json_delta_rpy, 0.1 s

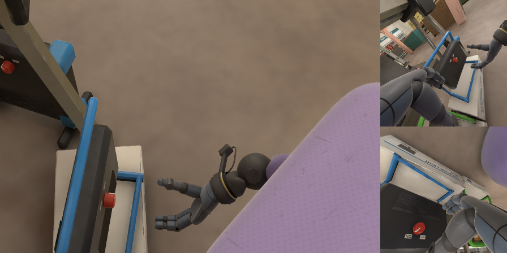R 543 -25 417, 77 64 4, -28 39 -88, 83, tips 17 -11 104, 26 92 107, 7 92 107. L 390 134 529, 0 0 -100, -100 0 0, 83, tips 17 11 104, 26 -92 107, 7 -92 107. Camera 208 322 1538, 31 -40 -86, -76 -65 2

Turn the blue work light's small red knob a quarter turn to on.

{"done": true}
